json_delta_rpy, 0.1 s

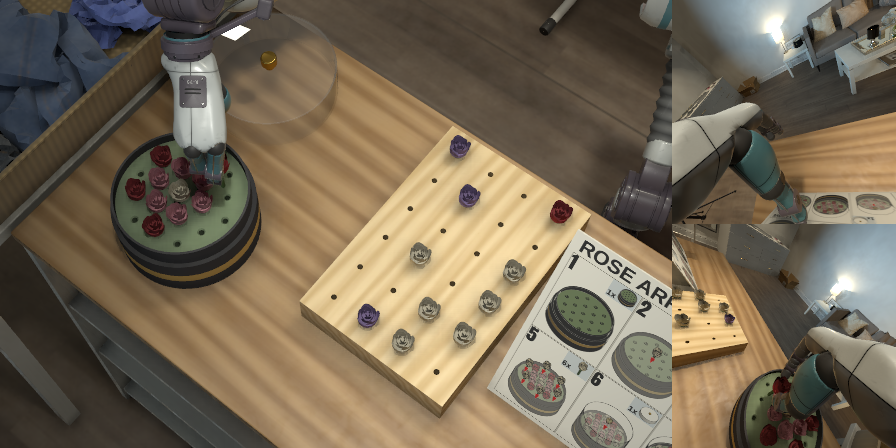R 581 -745 194, 1 0 -100, 96 27 1, 16, tips 22 32 153, 23 81 155, 9 56 79. L 830 -53 295, 0 0 -100, -100 0 0, 119, tips 21 13 152, 30 -130 154, 6 -130 154. Camera 1224 -335 1441, -43 -16 -89, -30 95 -3

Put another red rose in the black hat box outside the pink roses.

{"right": {"position": {"x": -0.9, "y": -0.3, "z": -6.4}, "grip": 0.01}}
